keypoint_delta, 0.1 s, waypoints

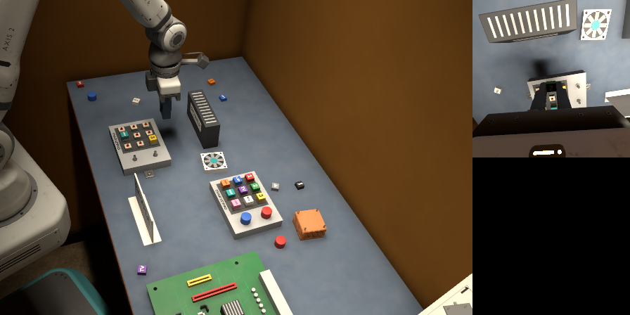R -88 773 901, 0 100 0, 32 0 -95, 17. Camera 880, 8 71 70, 99 -12 0

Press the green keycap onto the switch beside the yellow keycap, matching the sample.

R470518494504500484492500516
